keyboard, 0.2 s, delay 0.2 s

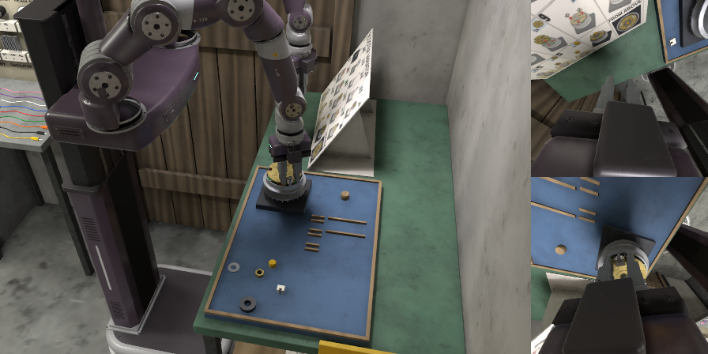R 45 877 1038, 0 100 0, -97 0 -25, 27. L 77 796 1320, -1 100 0, -74 -1 -68, 22. Base. Camera 1849, -1 65 76, 100 2 0

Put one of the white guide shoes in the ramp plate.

R> a1 r8 s5 x1
